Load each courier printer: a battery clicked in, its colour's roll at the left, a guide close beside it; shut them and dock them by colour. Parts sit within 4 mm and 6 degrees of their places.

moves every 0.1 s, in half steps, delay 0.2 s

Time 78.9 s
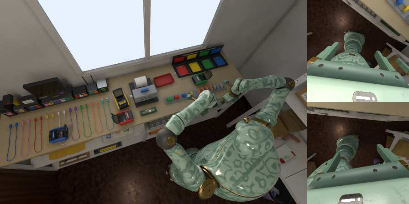C563 R631727367500600501580499560110e703677373 L570711336500600501580499560110e517659286

hold
E510500
E535501
E569502
E598503
E613503
E607503
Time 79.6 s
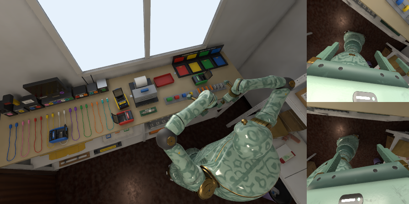C563 R631727367500600501580499560110e703677373 L570711336500600501580499560110e517659286

E583502
hold
hold
hold
hold
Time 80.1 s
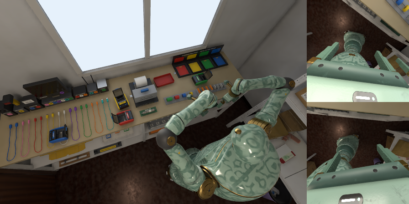C563 R631727367500600501580499560110e703677373 L570711336500600501580499560110e517659286

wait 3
E495502
E474506
E443512
E416518
E405520
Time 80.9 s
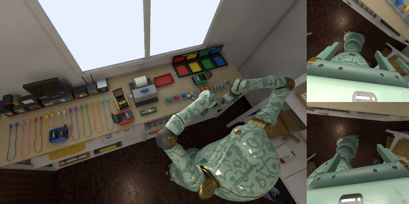C563 R631727367500600501580499560110e703677373 L570711336500600501580499560110e517659286

E416518
E445512
hold
hold
hold
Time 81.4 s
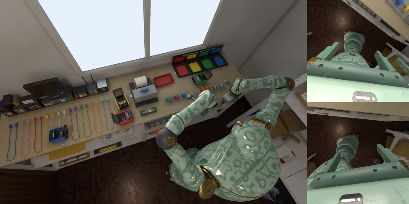C563 R631727367500600501580499560110e703677373 L570711336500600501580499560110e517659286

hold
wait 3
B502500499
B505501496
R500500500 L500500500 B508503493
B511504490
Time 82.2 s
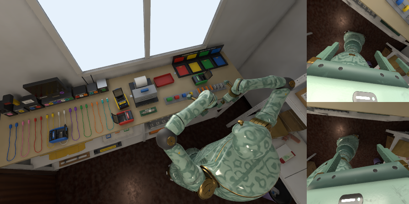C563 R631727367500600501580499560110e703677373 L570711336500600501580499560110e517659287

B515504488
B518505486
B521506483
B523506481
B525506480
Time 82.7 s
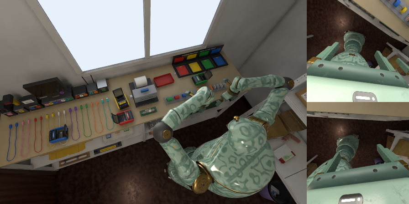C563 R629727371500600501582499557110e702677374 L567711342500600501582499557110e512659295

B527507479
B529508477
B529508476
B529508476
B530508475
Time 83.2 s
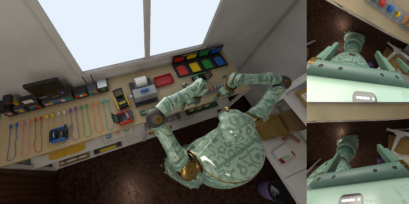C563 R627727379500600501586499551110e699677377 L563711354500600501586499551110e504659312

B530508475
B529507476
B529507478
B527507479
B525507480
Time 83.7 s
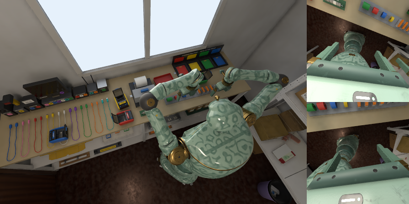C563 R624727389500600501591499542110e696677379 L558711371500600501591499542110e496659333

B523507481
B520506483
B517505486
B515504488
B512503491
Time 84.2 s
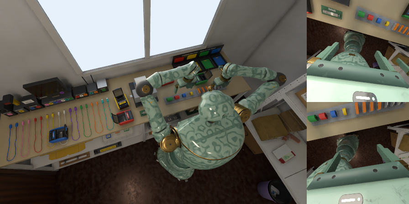C563 R623727397500600501594499535110e694677382 L555711384500600501594499535110e491659351

B508502493
B504501496
hold
hold
hold
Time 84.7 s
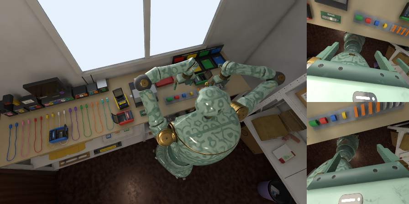C563 R622727401500600500595499532110e693677383 L555711390500600501595499532110e489659359

hold
hold
R500506500e501512504 L500506500e499508502
R500520500e501532509 L500520500e498522506
R499536502e500552513 L499538502e497538509
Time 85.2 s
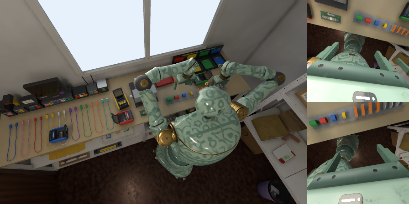C563 R622727401500600501595499532110e693677383 L555711389500600501595499532110e489659359

R499548502e501564517 L499548502498500499500e494548513
R499554502498500499500e501566517 L499552502e493550515
R500552500e501562515 L500552500e493548515
R501544498e500556513 L501544498e494544513
R501540498e501552511 L501538498e494542513
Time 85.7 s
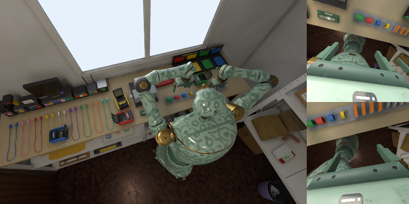C563 R622738401501600500595500532110e693691387 L555722390501600500595499532110e488669362

R501536498e501552511 L499536497e496540513
R501536498e501552511 L499536497e496540513
R501534498e500552513 L501532496e496536511
R501522498502500501500e498544512 L501520496502500501500e497528508
Re500526506 Le499514502
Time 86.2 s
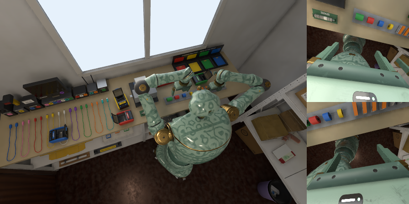C563 R622749401500600500595500532110e693706390 L555733390501600500595499532110e486681365

R501500496
hold
hold
R500500500
R503502503500504500460
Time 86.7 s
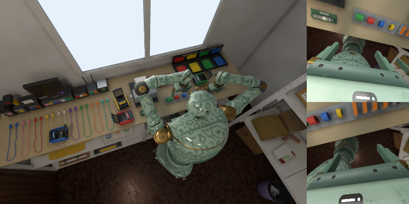C563 R623752400500600501595500532110e693712391 L555735389500600501595499532110e486684366

R510510514500516500460 L501500498
R518522529498532499467
R530538548498552499500
R540548562500568500500
R547552568501576498500
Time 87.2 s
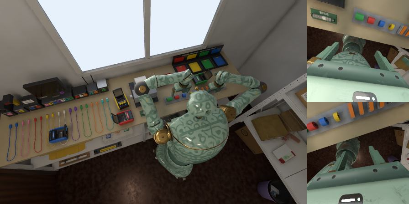C563 R625754404500600500598500520066e695714390 L555736389500600501595499532110e486684366

R546554570501578498500
R545554572503580499500
R545554572503580499500
R547554573502578501500
R545552572502576501500
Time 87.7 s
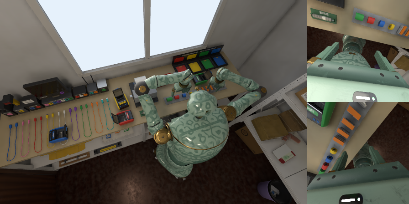C563 R636768422501600499589499454066e699722386 L555736389500600501595499532110e486684366

R543550567503572499500
R535542558503562499500
R524528540503542499500
R514514522502524501500
R505504510502512501500
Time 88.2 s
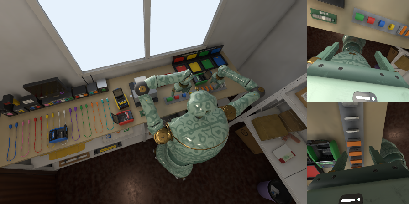C563 R648782440500600499541499409066e698724388 L555736389500600501595499532110e486684366

hold
hold
hold
hold
R501500498
hold
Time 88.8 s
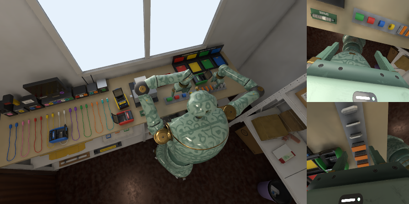C563 R650784443500600500530500405066e697725388 L555736389500600501595499532110e486684366

R493512496
R484530492
R484542492
R491546495
R497534497
R499518497
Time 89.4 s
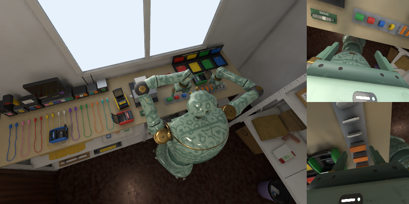C563 R647791442500600500530500405066e697725389 L555736389500600501595499532110e486684366

R501508498
R500502500
hold
R500498500500500500474
hold
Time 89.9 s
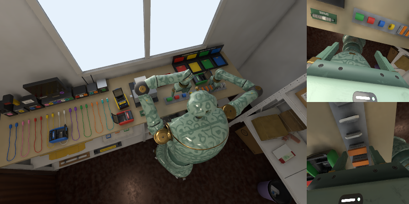C563 R647796442500600500530500405066e696726390 L555736389500600501595499532110e486684366

hold
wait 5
R501496498
hold
hold
hold
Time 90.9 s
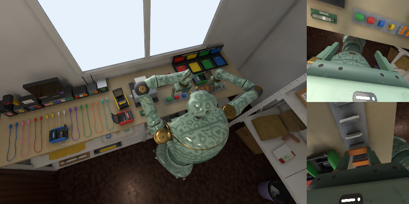C563 R647795442500600500530500405051e696726390 L555736389500600501595499532110e486684366

R499486497
R499468497
R500442500e503484497
R497420501e501478498
R494400506e496474507
R489392515e487470519
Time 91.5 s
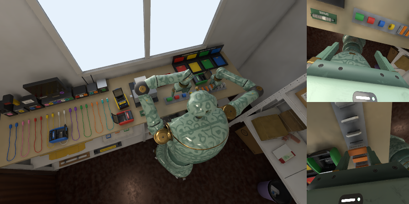C563 R647789442500600500530500405051e697725389 L555736389500600501595499532110e486684366

R478408533498498499500e470464534
R466432552e456458550
R450462574
R441486588
R443510586502498501500
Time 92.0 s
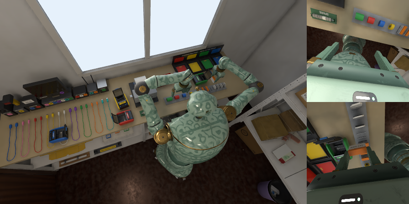C563 R642765449500600499530499405051e691716396 L555736389500600501595499532110e486684366

R452528573
R466552550
R479566531
R490556516
R497536508
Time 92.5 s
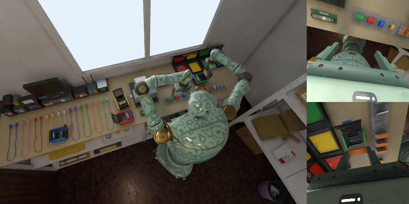C563 R629769469500600499531499405051e673714411 L555736390500600501595499532110e486684366

R499516502
hold
R501500498
hold
hold
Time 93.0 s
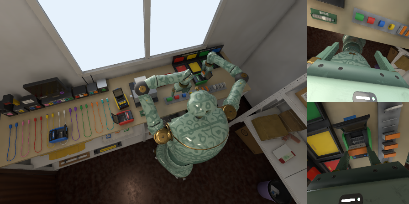C563 R628778471500600500531500405051e671718413 L555736389500600501595499532110e486684366

hold
R518506502
R535516508
R537532508
R527546507
R514552503
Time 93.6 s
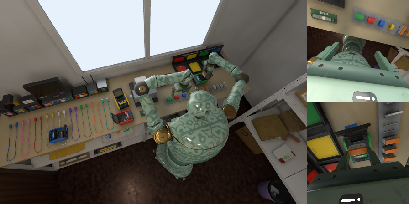C563 R632780473500600500531500405051e673719412 L555736389500600501595499532110e486684366

R504552499
R501546498
R501538498
R501532498
R501532498
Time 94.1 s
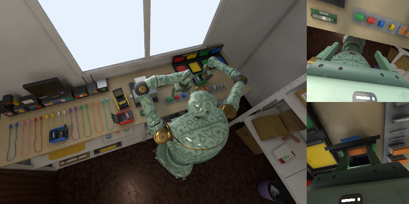C563 R635793473500600500532500405052e673725413 L555736389500600501595499532110e486684366

R501532498
R501528498498500499500
R501512498
R501502498
R501500498
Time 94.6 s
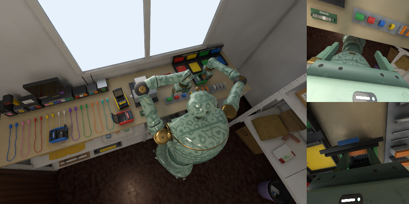C563 R635795473501600500532500405052e673726413 L555736389500600501595499532110e486684366

hold
hold
hold
R500500500498500499510
R500498500498500499506 L496500499497498501500
R500484500 L485506495497488501500
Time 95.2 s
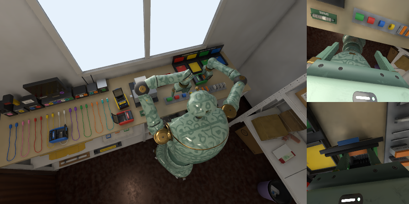C563 R635795473500600500532500405052e673726413 L555736389500600501595499532110e486684366

R499464497 L470512490500476500500
R495436496500498500500 L444520483500458500500
R490422492500494500511 L422526480500440500500
R471436480500486500500 L413530477500432500500
R450462466500476500500e496476501 L411530476499430502500
